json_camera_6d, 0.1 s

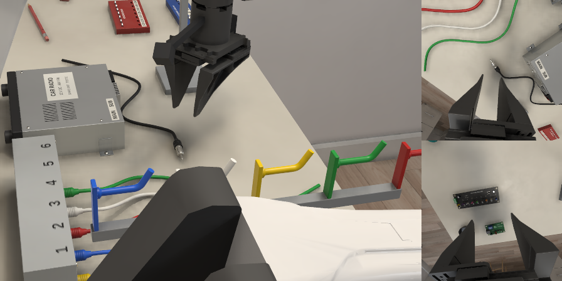R 145 272 500, -10 82 56, -27 -56 78, 75. L -34 -52 1001, -8 84 53, -82 -36 44, 34. Camera 1415, 6 -82 -56
{"right": {"position": [0.145, 0.272, 0.500], "rotation": [-0.958, 0.070, -0.279, -0.269, -0.564, 0.781], "gripper": 0.075}, "left": {"position": [-0.034, -0.052, 1.001], "rotation": [-0.559, 0.401, -0.726, -0.825, -0.357, 0.439], "gripper": 0.034}}

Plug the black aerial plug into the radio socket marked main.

{"right": {"position": [0.145, 0.272, 0.500], "rotation": [-0.958, 0.070, -0.279, -0.269, -0.564, 0.781], "gripper": 0.075}, "left": {"position": [-0.041, -0.046, 1.016], "rotation": [-0.278, 0.490, -0.826, -0.958, -0.206, 0.200], "gripper": 0.034}}
